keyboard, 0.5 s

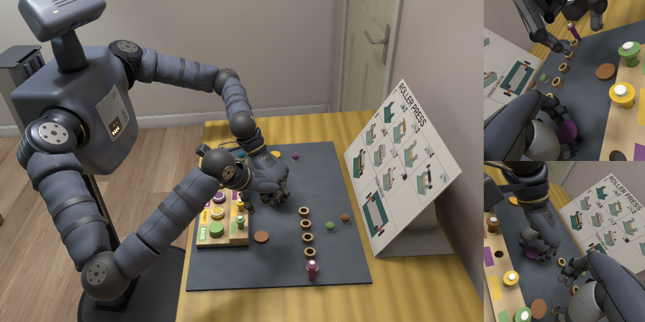R -18 727 757, 1 100 2, 81 -1 59, 34, tips 15 22 124, 24 71 126, 7 71 125, -10 41 62, -21 39 57. L 12 816 878, 0 100 0, -72 0 69, 31, tips 16 -24 124, 24 -70 125, 5 -70 125, -10 -40 60, -21 -39 55. Base. Camera 848, -5 61 79, 100 9 0

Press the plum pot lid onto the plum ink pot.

R> d69 f11 w2 e19 j1 index 0 1 0 ring 0 0 3 little 0 -1 1 L> a44 r43 w1 e6 x15 ring 0 -1 -1 little 0 -1 -3
